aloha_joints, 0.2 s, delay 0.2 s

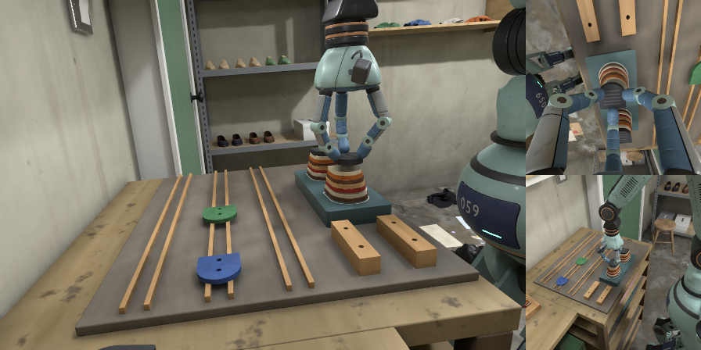R joints -7 6 128 -2 38 48, 340 43 114, 0 0 -100, 77 -63 0, 30, tips 0 -24 145, 19 12 145, -19 11 145. Torso joints 274. Base. Camera 525 537 229, -10 -96 -28, -99 12 -7
[-0.125, 0.103, 2.238, -0.035, 0.666, 0.839, 0.21, 0.000, -0.024, 0.145, 0.019, 0.012, 0.145, -0.019, 0.011, 0.145, 0.274, 0.000, 0.000, 0.000]

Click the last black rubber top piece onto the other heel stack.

[-0.110, 0.112, 2.240, -0.006, 0.646, 0.736, 0.10, 0.000, -0.016, 0.142, 0.009, 0.005, 0.140, -0.009, 0.006, 0.140, 0.274, 0.000, 0.000, 0.000]
